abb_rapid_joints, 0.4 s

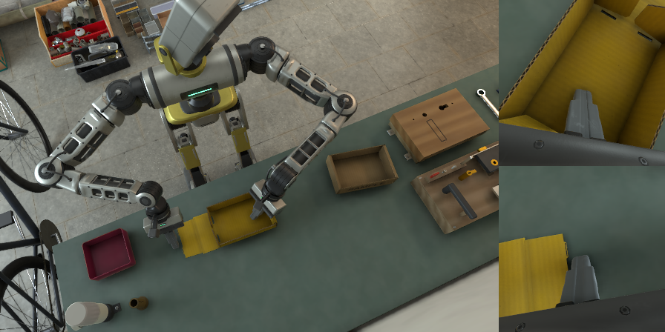R joints 70 62 -82 124 -135 72 67, 470 -231 16, 58 1 -82, 1 -100 0, 0. L joints 77 39 -84 103 -95 57 -10, 471 42 18, 17 -51 -84, -95 -32 0, 0. Torso joints 358. Base. Camera 740 -31 1081, -38 10 -92, 33 94 -4
T_ROB_R: MoveAbsJ [70.4,62.1,-81.7,124.3,-134.7,71.8,67.0], vmax, fine, tool0;
T_ROB_R: g_MoveTo 0.0;
T_ROB_L: MoveAbsJ [76.8,39.3,-84.2,102.6,-95.0,57.4,-10.4], vmax, fine, tool0;
T_ROB_L: g_MoveTo 0.0;
Set_torso [358.1];
Set_base [0.0,0.0,0.0];

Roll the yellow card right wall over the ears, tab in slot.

T_ROB_R: MoveAbsJ [70.4,60.0,-81.7,124.5,-135.2,73.6,68.4], vmax, fine, tool0;
T_ROB_R: g_MoveTo 0.3;
T_ROB_L: MoveAbsJ [76.4,38.9,-84.8,102.0,-95.5,57.4,-10.3], vmax, fine, tool0;
